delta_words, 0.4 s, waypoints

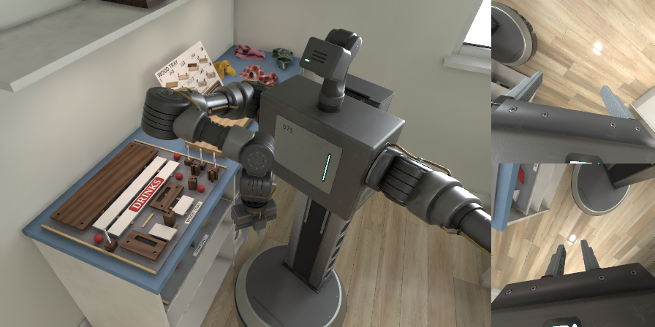R 42 757 545, 0 100 0, 93 0 36, 30. L 325 771 100, 0 100 0, -6 0 -100, 110. Base. Camera 948, 2 67 74, 100 -3 0

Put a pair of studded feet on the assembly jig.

R right 1 tipaway 0 L right 1 near 1 tipnear 1 B442507361
